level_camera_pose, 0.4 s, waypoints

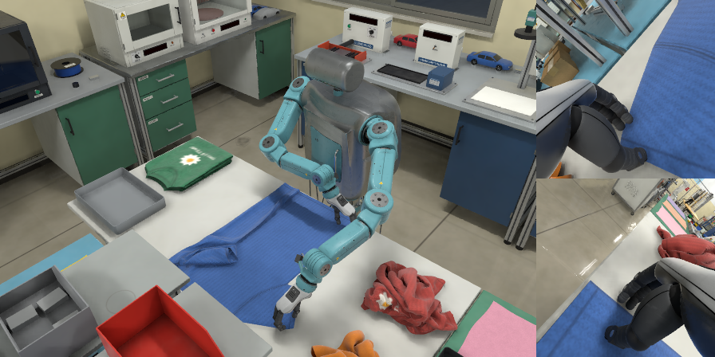R 245 1188 1265, 0 100 0, 72 0 -69, 36, tips 15 21 124, 21 72 126, 4 72 125. L 11 1188 843, -1 100 0, 79 1 62, 38, tips 15 -21 124, 21 -73 125, 4 -73 125. Base. Camera 1204, -3 60 80, 100 4 0
R561797566500600500572500431036t500500500i500500500m500500500 L503797461499600500579501562038t500500500i500500500m500500500 B500500500

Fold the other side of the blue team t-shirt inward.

R561798567500600500572500431026t501504500i500494500m500495500 L502798460500600500579501562029t500495500i500504500m500504500
